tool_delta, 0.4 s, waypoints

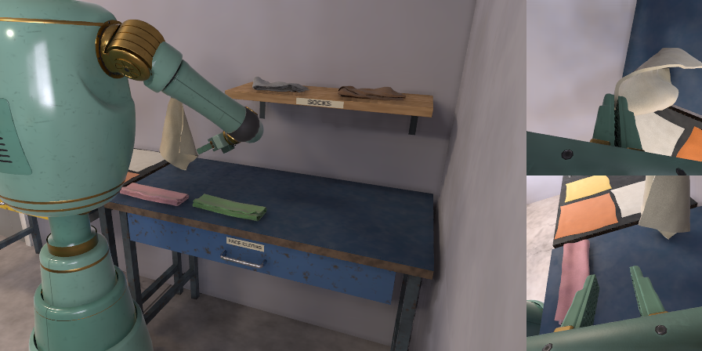R -205 439 1380, -78 50 38, 44 0 90, 39. L -347 279 1579, 27 78 56, -35 62 -70, 3. Base. Camera 1390, 1 36 93, 100 -2 0

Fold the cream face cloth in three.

R500500500500500500500 L500500500500500500501 B500500500
